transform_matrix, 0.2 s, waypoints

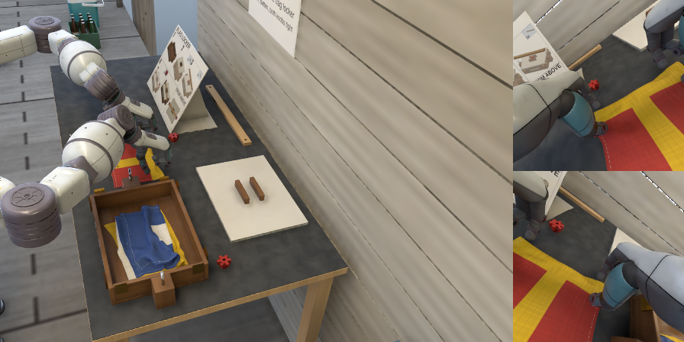R 781 -174 20, 0 0 -100, 100 1 0, 22, tips 21 28 153, 23 88 155, 8 55 92. L 774 17 23, 1 0 -100, -100 -1 -1, 22, tips 22 -28 153, 23 -87 155, 9 -55 93. Base. Camera 551 -1469 1050, 33 71 -62, 93 -37 7
right matrix: -0.009 1.000 -0.005 0.781 1.000 0.009 -0.004 -0.174 -0.003 -0.005 -1.000 0.020; gripper: 0.022; thumb: 0.021 0.028 0.153; index: 0.023 0.088 0.155; middle: 0.008 0.055 0.092
left matrix: 0.007 -1.000 0.010 0.774 -1.000 -0.007 0.001 0.017 -0.001 -0.010 -1.000 0.023; gripper: 0.022; thumb: 0.022 -0.028 0.153; index: 0.023 -0.087 0.155; middle: 0.009 -0.055 0.093
base: 0.000 0.000 0.000

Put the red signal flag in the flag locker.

right matrix: -0.008 1.000 -0.001 0.782 1.000 0.008 -0.003 -0.175 -0.003 -0.001 -1.000 0.006; gripper: 0.023; thumb: 0.022 0.028 0.153; middle: 0.009 0.055 0.092
left matrix: 0.006 -1.000 0.012 0.774 -1.000 -0.006 0.000 0.017 0.000 -0.012 -1.000 0.008; gripper: 0.023; thumb: 0.022 -0.029 0.153
